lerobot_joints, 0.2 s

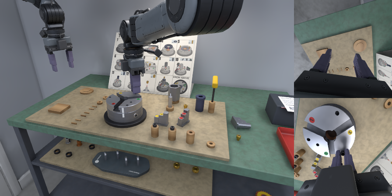R joints -4 5 -41 89 -6 -83 -82, 306 -17 105, 0 0 -100, 78 63 0, 12. L joints 18 56 -50 101 -68 -37 -1, 330 330 159, 0 0 -100, 91 -40 0, 62. Torso joints 786. Base. Camera -302 -285 382, 85 31 -43, 34 -94 -2
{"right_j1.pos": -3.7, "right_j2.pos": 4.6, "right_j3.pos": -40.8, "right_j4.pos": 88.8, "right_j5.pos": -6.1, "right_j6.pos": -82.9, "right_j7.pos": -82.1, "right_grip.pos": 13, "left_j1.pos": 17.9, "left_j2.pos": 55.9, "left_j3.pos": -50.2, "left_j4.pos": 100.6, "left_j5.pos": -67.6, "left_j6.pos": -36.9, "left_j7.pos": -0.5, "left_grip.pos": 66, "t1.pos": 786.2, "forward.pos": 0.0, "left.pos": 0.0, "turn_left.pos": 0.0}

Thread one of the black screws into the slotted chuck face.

{"right_j1.pos": -4.9, "right_j2.pos": 3.3, "right_j3.pos": -41.6, "right_j4.pos": 88.9, "right_j5.pos": 6.7, "right_j6.pos": -82.7, "right_j7.pos": -66.1, "right_grip.pos": 0, "left_j1.pos": 17.9, "left_j2.pos": 56.0, "left_j3.pos": -50.2, "left_j4.pos": 100.6, "left_j5.pos": -67.6, "left_j6.pos": -36.8, "left_j7.pos": -0.5, "left_grip.pos": 66, "t1.pos": 786.2, "forward.pos": -0.1, "left.pos": 0.1, "turn_left.pos": 0.0}
